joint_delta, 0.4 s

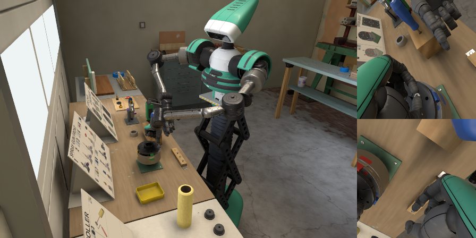R joints 76 56 -113 122 -131 27 15, 379 -31 139, 38 89 -23, -5 -23 -97, 7, tips 15 31 125, 16 63 125, 6 43 74, -10 40 66, -22 39 59. L joints 71 24 -87 68 110 -64 -72, 479 8 136, 0 1 -100, 27 96 1, 0, tips 18 -34 106, 19 -55 108, 7 -44 70, -10 -41 62, -22 -40 56. Torso joints 414. Base. Camera 1074 959 832, -55 -71 -45, -80 60 3

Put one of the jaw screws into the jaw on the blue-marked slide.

R502500498500502500497499t500500500i500500500m500500500r500500500l500500500 L501481501465512470500499t500498499i500502499m500500500r500501500l500501500 B500500500
